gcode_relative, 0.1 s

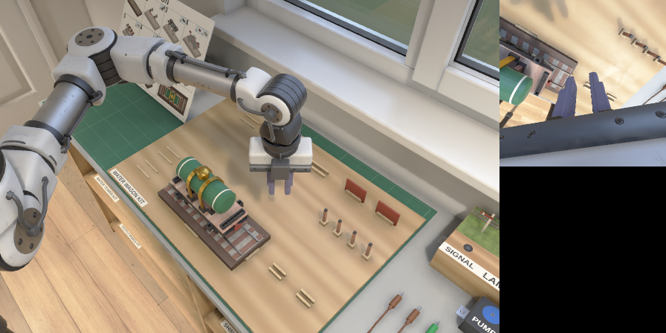R 650 -181 170, 0 0 -100, 58 -81 -1, 20. Base. Camera 236 -476 817, 49 44 -75, 62 -78 -5

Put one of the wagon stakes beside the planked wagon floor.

G91 G1 X7.4 Y-17.8 Z-6.9 A0.0 B-0.1 C-4.2 S20.0
